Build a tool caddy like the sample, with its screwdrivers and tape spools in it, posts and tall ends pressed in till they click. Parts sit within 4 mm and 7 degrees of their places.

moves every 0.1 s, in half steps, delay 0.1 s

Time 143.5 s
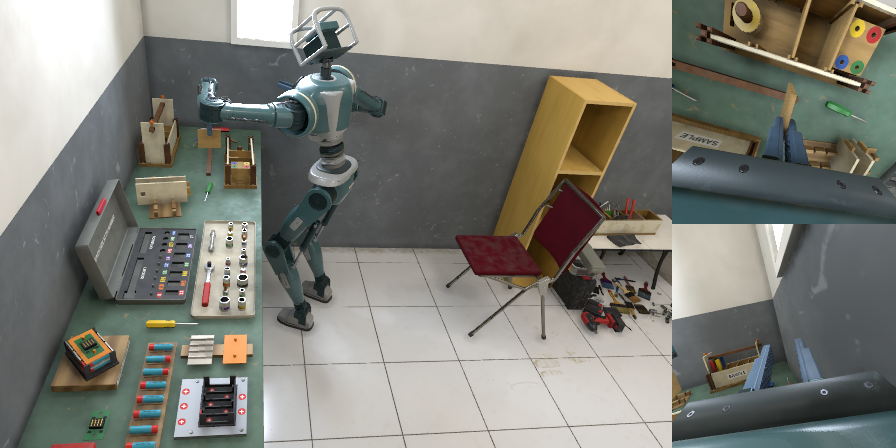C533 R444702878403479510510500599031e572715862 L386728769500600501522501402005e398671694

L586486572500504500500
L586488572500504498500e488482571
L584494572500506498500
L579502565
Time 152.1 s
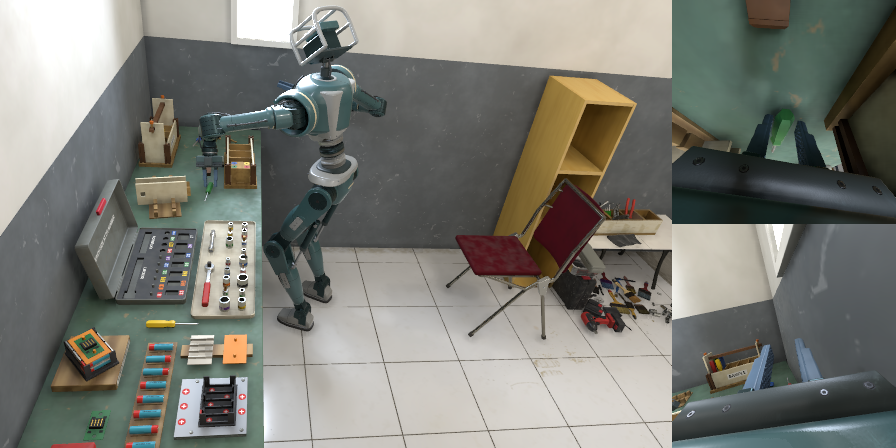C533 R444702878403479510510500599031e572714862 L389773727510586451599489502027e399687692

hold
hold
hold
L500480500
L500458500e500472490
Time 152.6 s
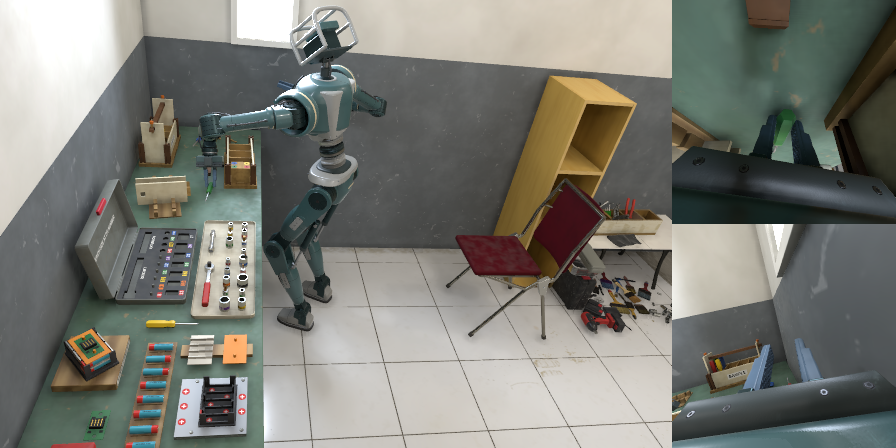C533 R444702878403479510510500599031e572714862 L389773727510586451599489502023e399686692

L503434504508504497500
L505420505515508493500
L508422509525512490500
L512434510530514485500
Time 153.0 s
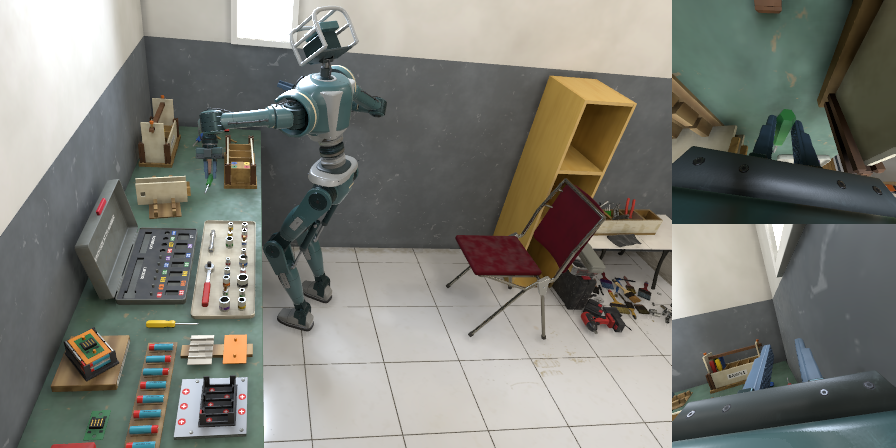C533 R444702878403479510510500599031e572714862 L389759728511590457599487497023e402678684

L514444512534516484500
L517446513534516484500
L517446513534516484500
L519448515534516484500
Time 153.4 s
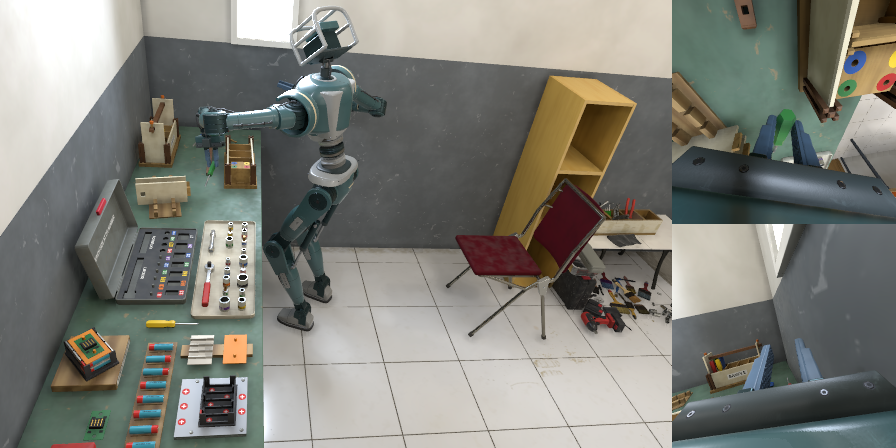C533 R444702878403479510510500599031e572714862 L392746731517596478596479481023e408675673

L521448515534516484500
L523448514532516484500
L523450514532516484500
L523450514534516484500
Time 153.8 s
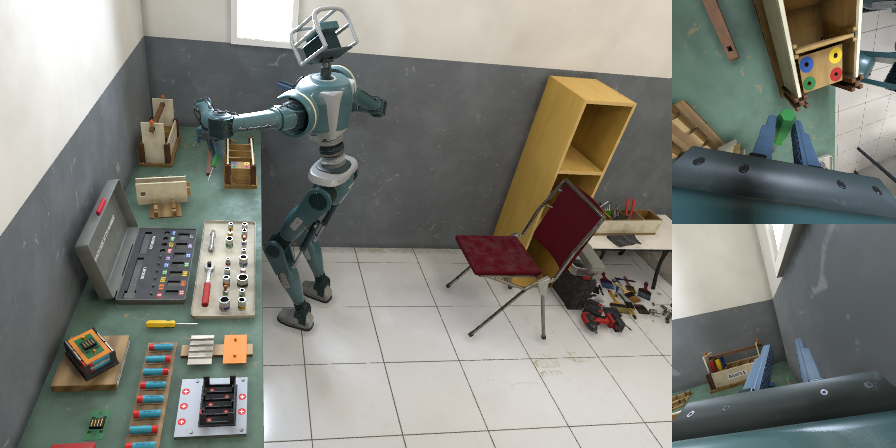C533 R444702878403479510510500599031e572714862 L397735734527596499590475464023e414675665

L523452514534516484500e522496476
L523454516534516484500e520496478
L523456514534516484500e517500483
L525458514534516484500e517504483
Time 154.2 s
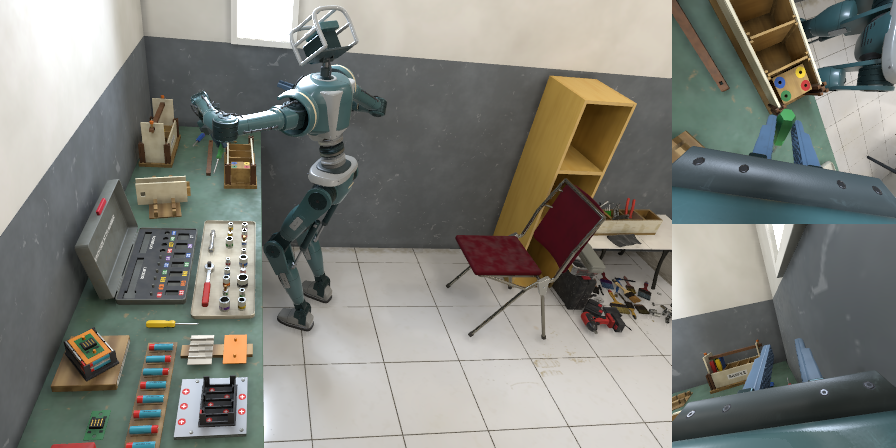C533 R444702878403479510510500599031e572714862 L402725737538591518582476448023e418674661

L524462512534516484500e514502487
L524466512534516484500
L523468512534516484500
L520470511532516484500
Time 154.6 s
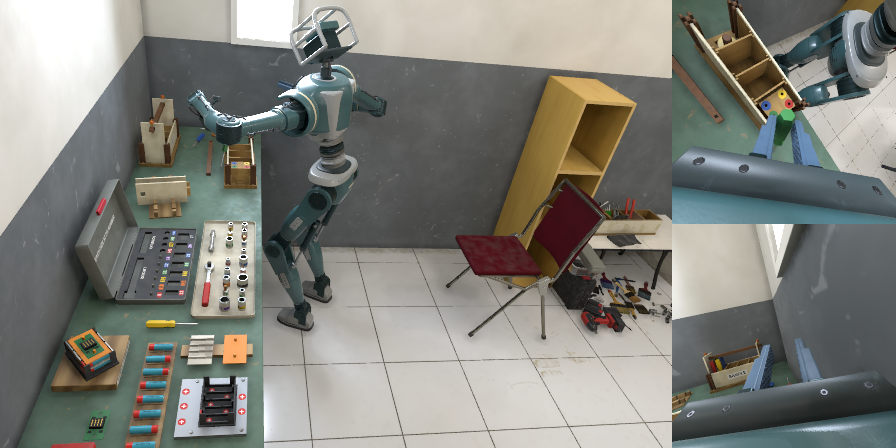C533 R444702878403479510510500599031e572714862 L407717739551579534572482433023e421675658

L518474509532516484500
L518478509534516484500
L516482507534516484500
L515490505532514484500
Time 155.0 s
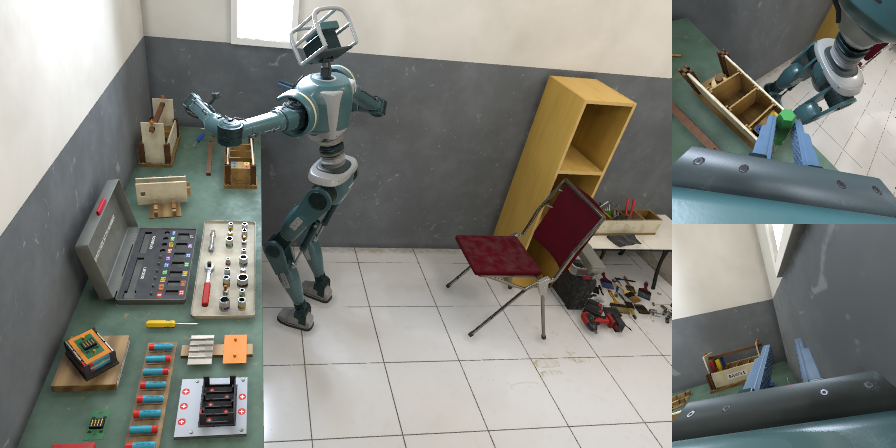C533 R444702878403479510510500599031e572714862 L411712741564563544562492422023e422677657

L511508504524512488500
L507528503517508491500
L504538501
L502538500
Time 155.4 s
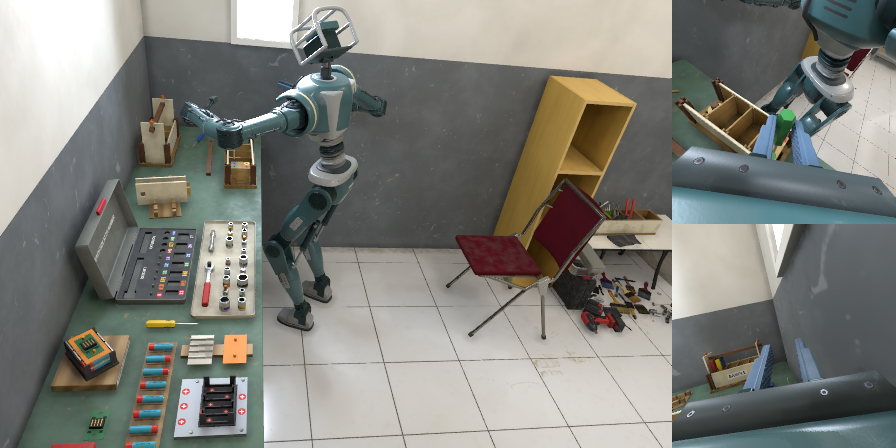C533 R444702878403479510510500599031e572714862 L412715742572550548556500417023e421679658

L500524500
L500510500
hold
hold
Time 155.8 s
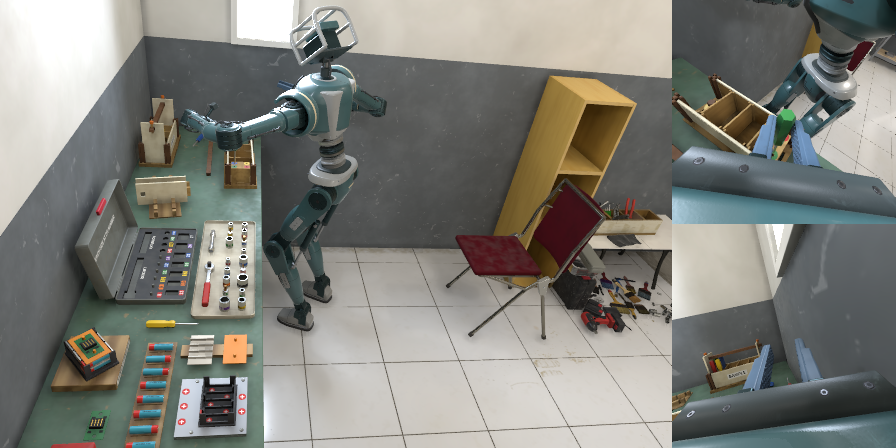C533 R444702878403479510510500599031e572714862 L413719742572550548556500417023e421680658

L500506498502500502500
L498512498
L498514498
L498514500
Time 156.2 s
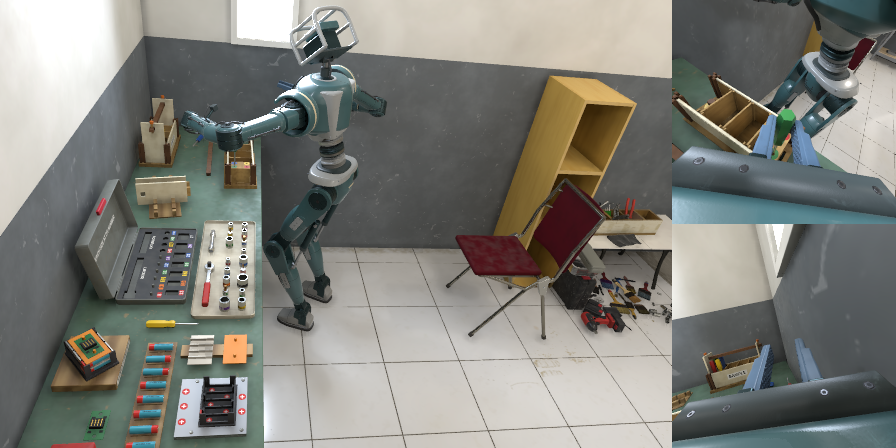C533 R444702878403479510510500599031e572714862 L412721742571550549556501417023e421680658

L500514500
L500518500
L500536500
L500554500e491504508
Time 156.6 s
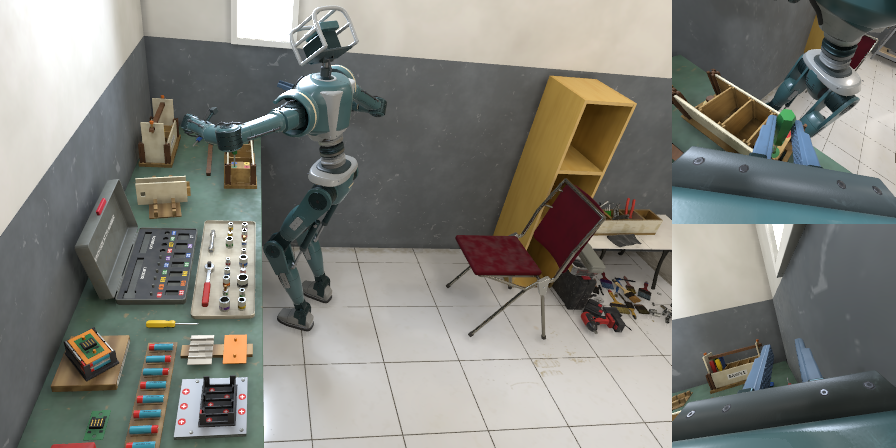C533 R444702878403479510510500599031e572714862 L412726742571550549556501417023e420682659

L500562500
L500558500
L500546500
L500528500
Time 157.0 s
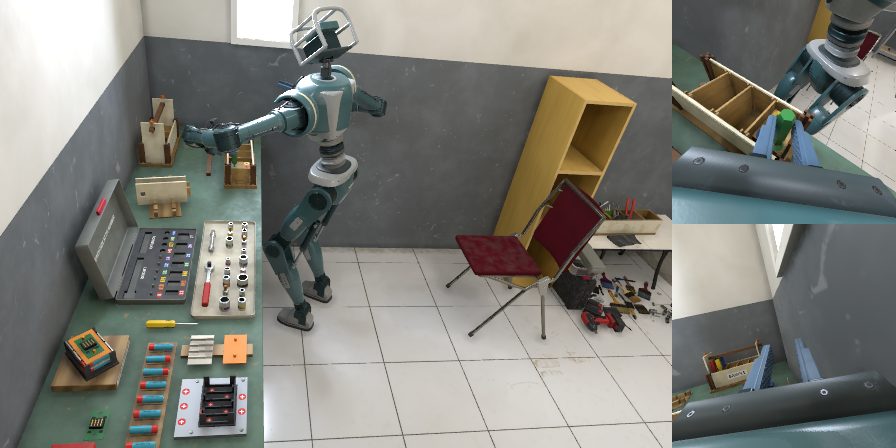C533 R444702878403479510510500599031e572714862 L412738742572550549556501417023e418684661

hold
L500502500
hold
hold
L500500500
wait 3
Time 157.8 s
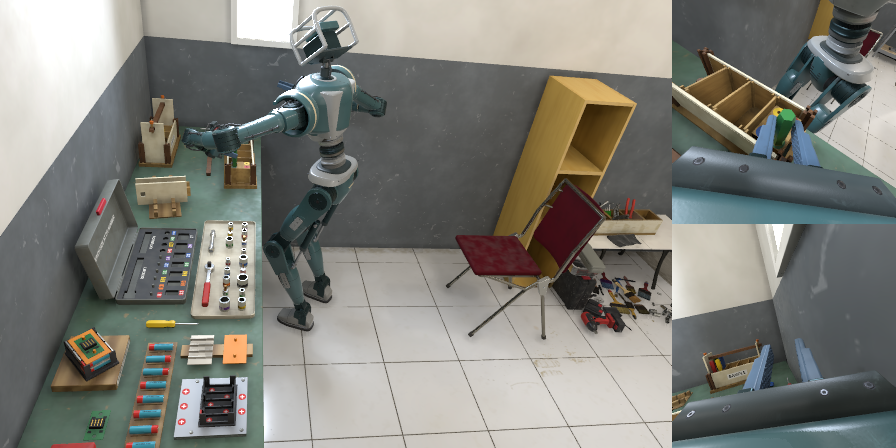C533 R444702878403479510510500599031e572714862 L412739742571550549556501417023e418684661

L500500500500500500510
L500500500500500500509
hold
hold
hold
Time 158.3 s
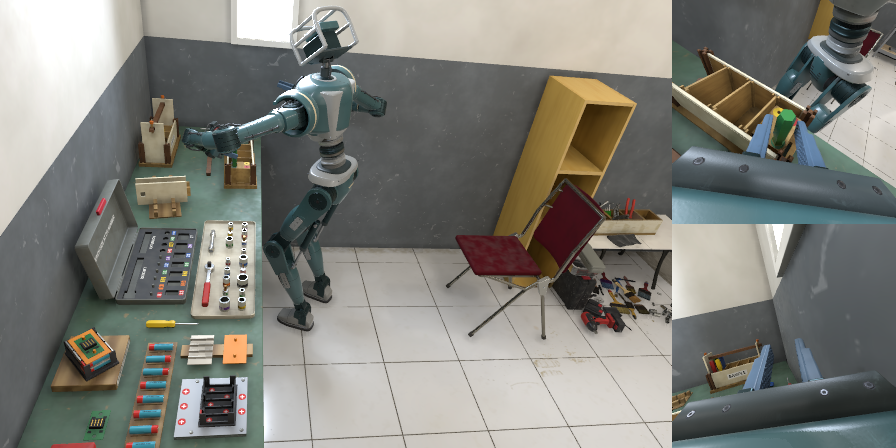C533 R444702878403479510510500599031e572714862 L412739742571550549556501417032e418684661

hold
R492498499501500494500 L493490495
R484496499500498488500 L486476492
R471502497502498479500 L479458485
R459514497503496469500 L477444484
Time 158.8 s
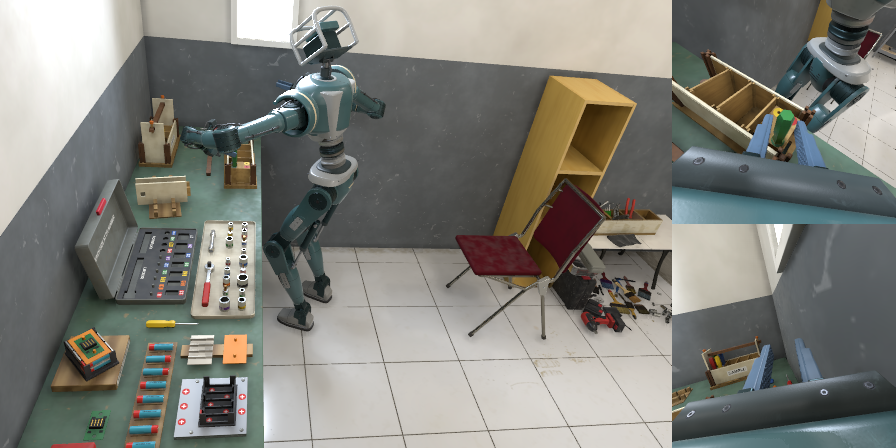C533 R441702878401487509509498600031e569720861 L410734740571550549556501417032e419683660

R447526497502496463500 L477430486
R438534497501496461500 L484418491
R431542498503496463500 L493410497
R424548497503496463500e410502565 L502412502500500498500
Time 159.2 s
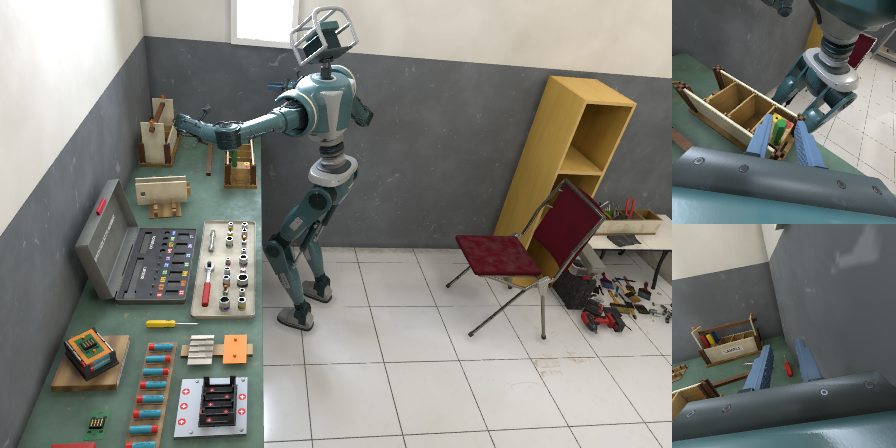C533 R428708877401513506505494600031e552730867 L406718738571551549556501417032e420680659

R418556498503496461500 L505432505
R416560499503498461500 L503456504
R416564497503496461500 L502478502e498490500
R416568495502496463500
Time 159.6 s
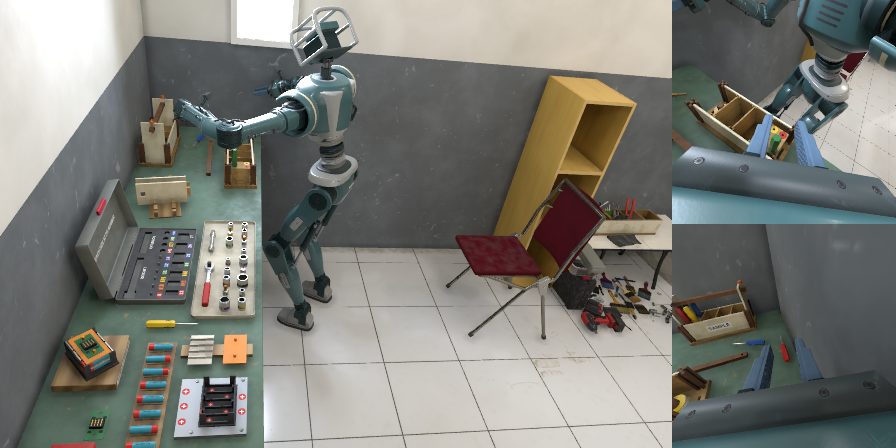C533 R411720877408539505502491600031e530729878 L407707739572550549556500417032e421678658

R418572496502496463500
R420576494503496463500
R422576496503496463500
R428580495502496463500
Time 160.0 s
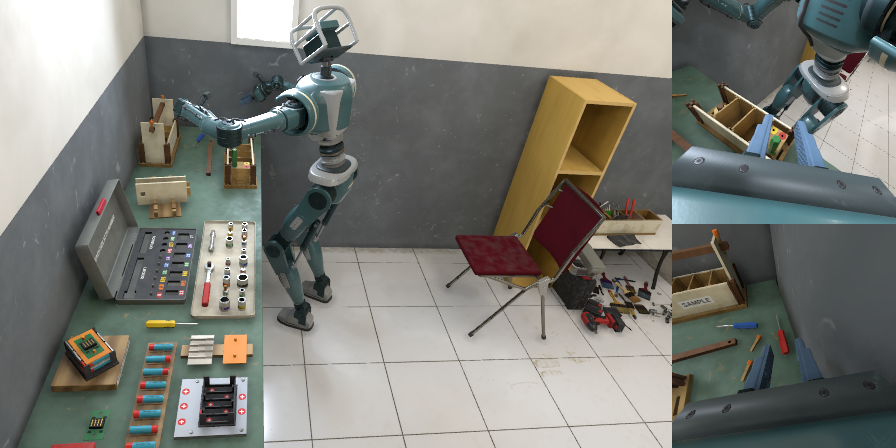C533 R394735877422562505497489599031e507729878 L407707739572550549556501417032e421677658

R436582495501496461500
R444584496503496461500
R453586496504496465500
R461586499503496469500e427494468
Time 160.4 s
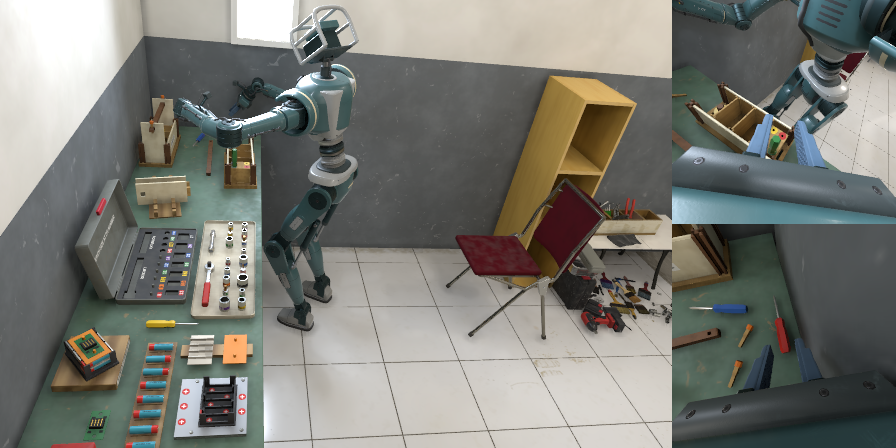C533 R382753877441581504491489599031e487726873 L407707739572550549556501417032e421677658

R475570498500498480500
R487548498
R496524501
R500510500500500500500 L500500500
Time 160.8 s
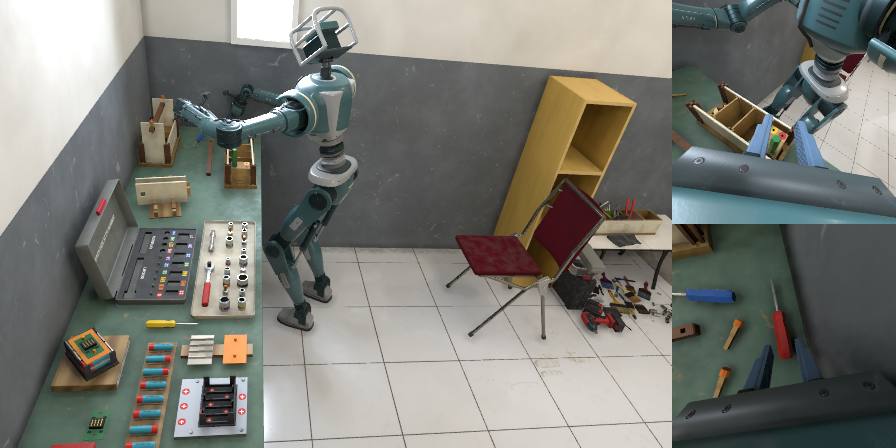C533 R378764877449586504490490599031e481726869 L407707739572550549556501417032e421678658

hold
hold
R498508500
R496520501
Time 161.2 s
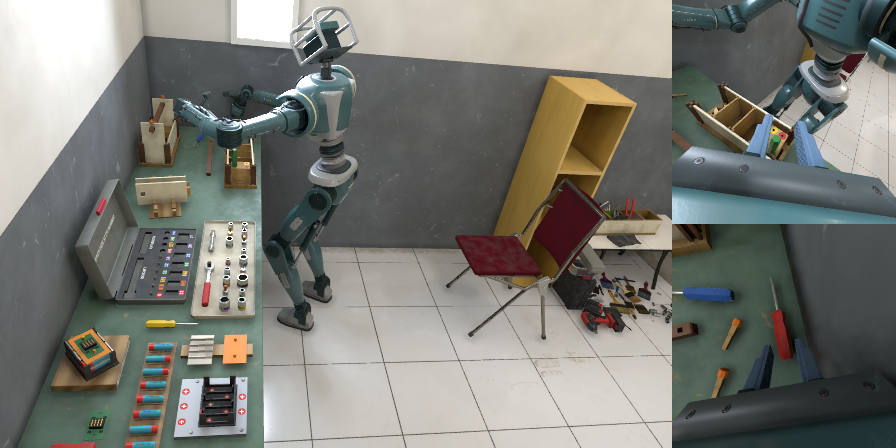C533 R378764877449586504490489599031e481726869 L407707739572550549556501417032e421678658

R492530499
R492534501
R492530501
R494524499
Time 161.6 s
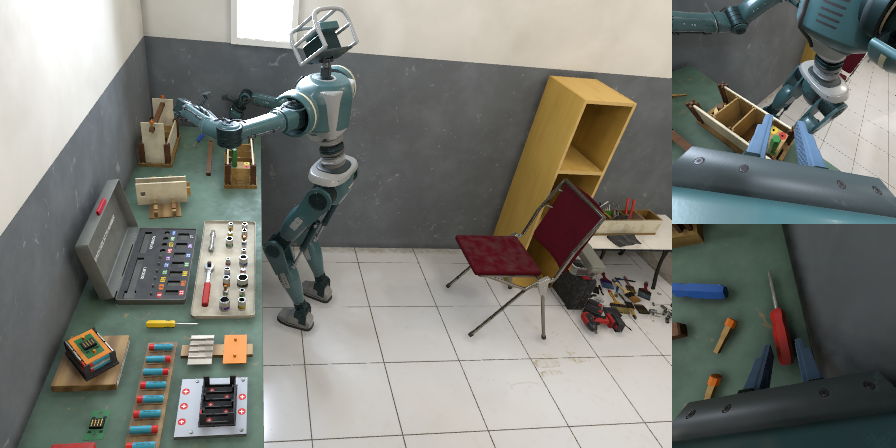C533 R377771877449586504490490599031e479727867 L407707739572550549556501417032e421678658

R496514499
hold
hold
R500500500500500500469
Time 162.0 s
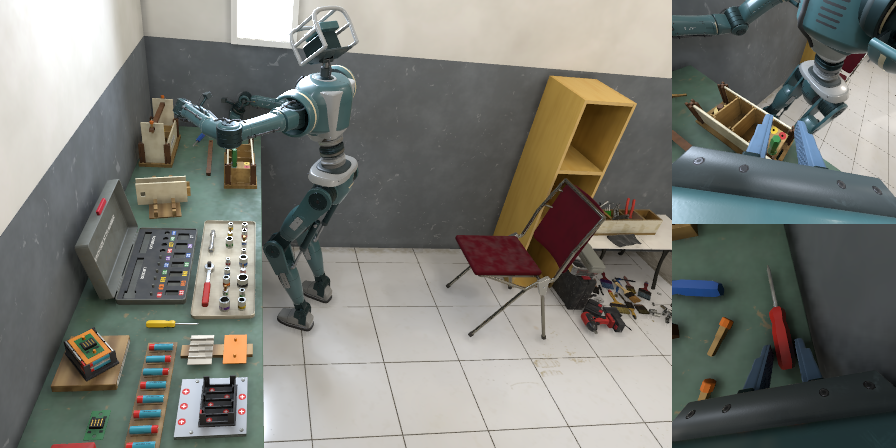C533 R376772877449586504490490599031e479727867 L407707739572550549556501417032e421678658

hold
hold
hold
hold
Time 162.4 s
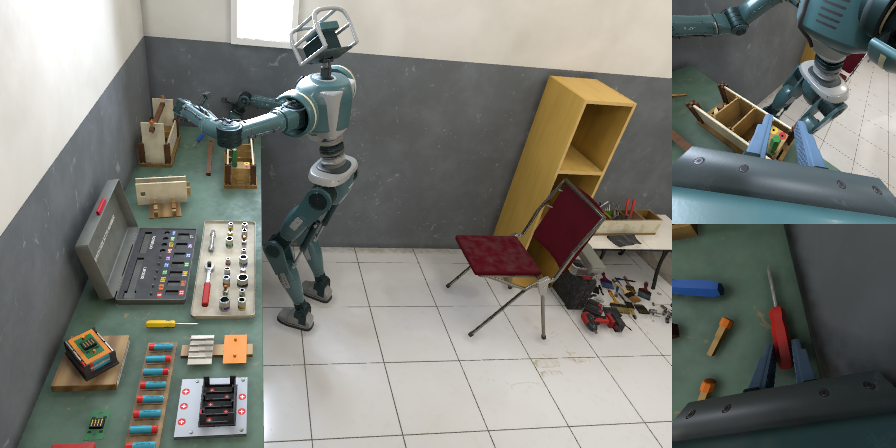C533 R376773877449586504490490599022e479727867 L407707739572550549556501417032e421678658

hold
R500482500
R500462500
R502432498500502498500
R505414493497504494500
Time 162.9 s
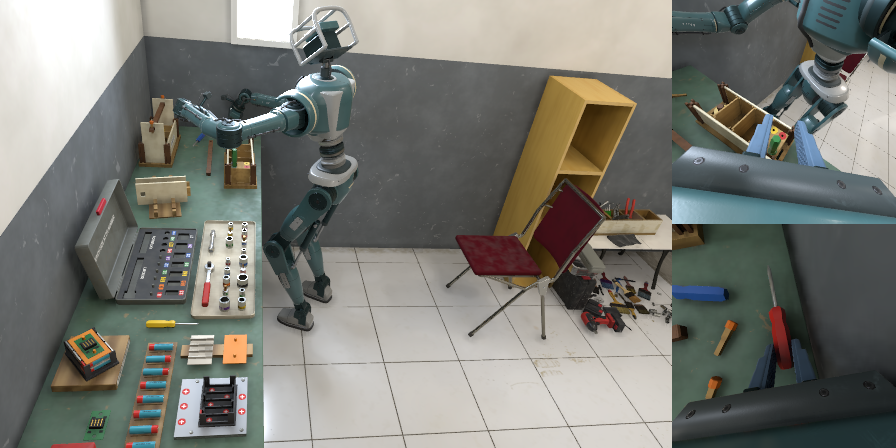C533 R376765876449586504490490599022e479725868 L407707739572550549556501417032e421678658

R508402478494506489500
R514404465491510483500e467470500
R519410450488516478500
R526420439485518472500
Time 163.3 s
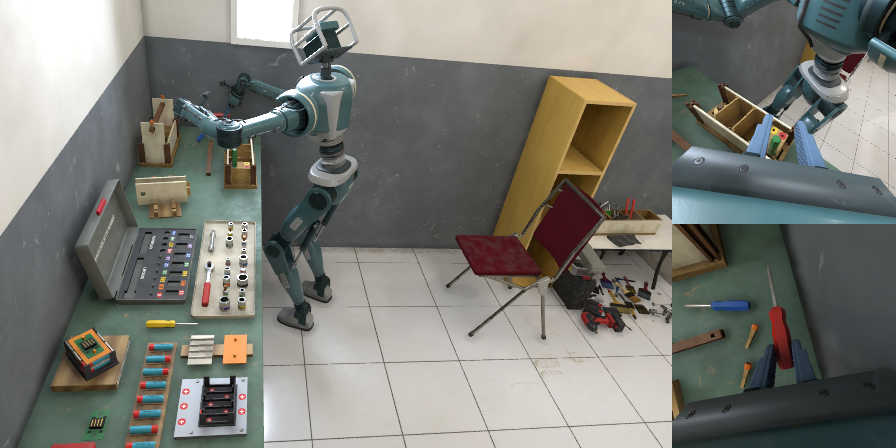C533 R379746870459591502497497600022e473719869 L407707739572550549556501417032e421678658

R530428430483520471500e455460488
R530434419483520471500e459450495
R533440413483520471500e464444502
R536446406483520471500e465444500
